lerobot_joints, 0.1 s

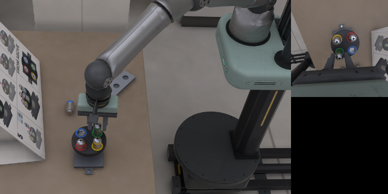R joints -34 61 9 52 -9 68 136, 590 427 111, 0 -1 -100, 100 -7 0, 31. Torso joints 582. Camera 614 1301 1273, -11 -64 -76, -99 7 9
{"j1.pos": -34.2, "j2.pos": 60.9, "j3.pos": 8.8, "j4.pos": 51.6, "j5.pos": -8.5, "j6.pos": 68.1, "j7.pos": 135.5, "grip.pos": 28, "t1.pos": 581.9}

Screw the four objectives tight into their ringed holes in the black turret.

{"j1.pos": -32.1, "j2.pos": 61.2, "j3.pos": 13.7, "j4.pos": 51.8, "j5.pos": -13.3, "j6.pos": 68.3, "j7.pos": 108.8, "grip.pos": 35, "t1.pos": 581.9}
